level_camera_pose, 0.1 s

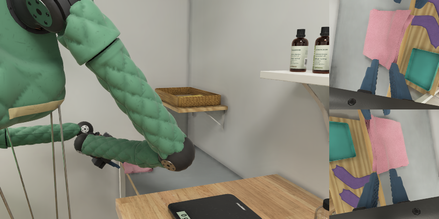R -212 503 1304, 62 61 49, 60 -77 21, 20. L -235 500 1415, 78 63 4, -61 77 -21, 20. Base. Camera 1360, 0 18 98, 100 0 0
R447626576562561549560423521020 L441625604578563504439577479020 B500500500

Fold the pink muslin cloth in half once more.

R447628576564559548558421519026
